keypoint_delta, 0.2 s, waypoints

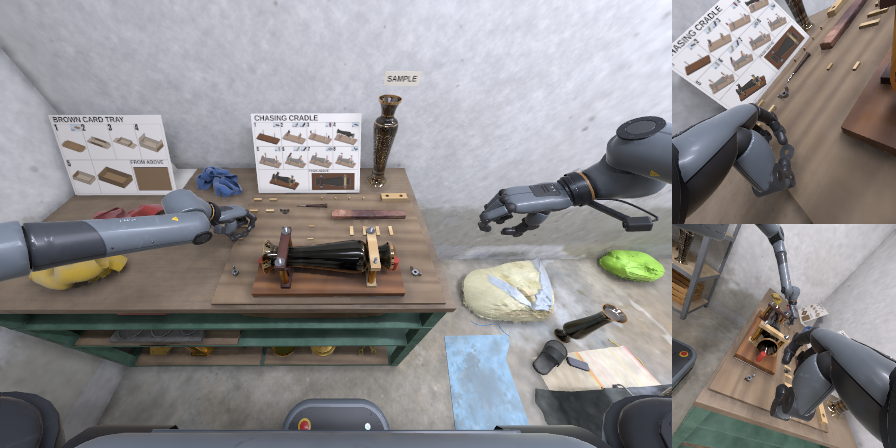R 353 379 332, -23 97 5, -96 -24 17, 17, tips 17 23 107, 26 70 109, 6 44 75, -13 40 66. L -300 557 477, 2 100 -1, -41 0 -91, 8, tips 17 -28 108, 25 -62 109, 6 -44 66, -13 -41 59. Base. Head 0 47. Camera 601, 0 73 68, 100 0 0

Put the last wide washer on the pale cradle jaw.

R499500501497499499506502498t500500500i500500500m500500499r500500500 L503458500502500506496500491t501497499i500504499m500499500r500500500 B500500500 E503499
